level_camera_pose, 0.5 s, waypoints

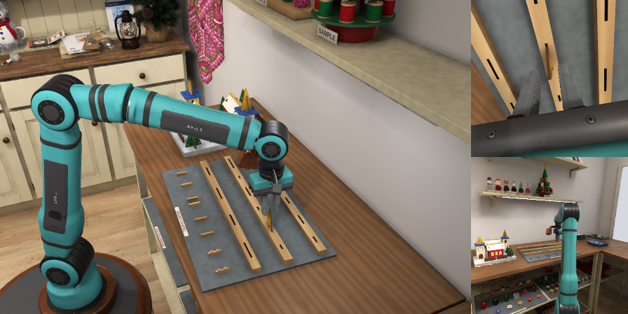R 81 799 967, 0 100 0, -95 0 -32, 24. Base. Camera 893, -1 54 84, 100 2 0
R520700492500600500405500468024 B500500500

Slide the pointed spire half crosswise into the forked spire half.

R520703492500600500405500468024
